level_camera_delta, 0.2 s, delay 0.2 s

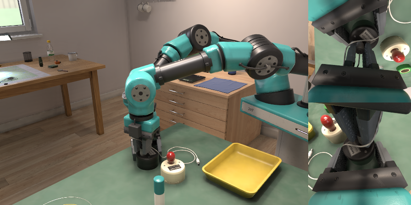R -36 448 702, 9 36 -93, -100 0 -10, 69. L -47 408 677, -1 100 1, 88 2 -48, 19. Camera 474, -1 36 93, 100 3 0

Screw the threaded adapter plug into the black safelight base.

R500500500500500500487 L500500500500543500494
